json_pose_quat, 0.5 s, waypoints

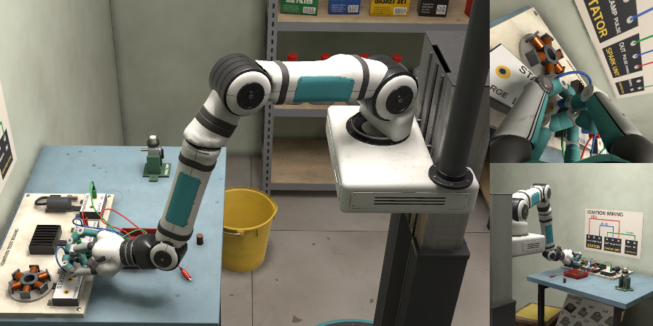R 773 175 75, 96 -17 -24, -14 -98 12, 9, tips 0 -5 135, -16 5 114, 6 13 134, -8 15 135, 21 8 90. Base. Camera 377 1340 1145, -1 -82 -57, -100 0 1
{"arm": {"position": [0.773, 0.175, 0.075], "rotation": [0.093, 0.787, -0.018, 0.610], "gripper": 0.009, "thumb": [0.000, -0.005, 0.135], "index": [-0.016, 0.005, 0.114], "middle": [0.006, 0.013, 0.134], "ring": [-0.008, 0.015, 0.135], "little": [0.021, 0.008, 0.090]}, "base": [0.000, 0.000, 0.000]}

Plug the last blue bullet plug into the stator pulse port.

{"arm": {"position": [0.772, 0.175, 0.070], "gripper": 0.000, "thumb": [0.000, 0.010, 0.121], "index": [-0.021, 0.007, 0.103], "middle": [0.002, 0.002, 0.126], "ring": [-0.002, 0.002, 0.126], "little": [0.020, 0.007, 0.094]}}
